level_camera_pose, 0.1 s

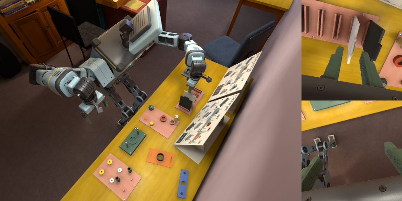R -283 779 452, 0 100 0, -58 0 -81, 110. L 258 931 718, -1 100 0, -58 -1 -82, 30. Base. Camera 1112, -1 83 56, 100 1 0
R429695363500600500442500419110 L565733429499600500442499418030 B500500500

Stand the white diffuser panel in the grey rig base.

L564733429500600499442499418030
